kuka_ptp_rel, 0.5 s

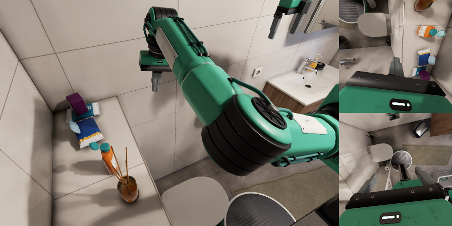R joints 137 7 -91 85 136 -98 81, 418 81 391, 0 0 -100, 0 -100 0, 110. L joints 6 117 6 96 109 -97 -6, 448 611 282, 3 16 -99, 20 97 16, 0. Torso joints 873. Camera -34 784 634, 66 -31 -68, -43 -90 -1

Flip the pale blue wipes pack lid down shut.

L: PTP_REL {A1 -6.21, A2 -1.98, A3 -1.49, A4 -5.56, A5 -13.69, A6 11.13, A7 -19.62}
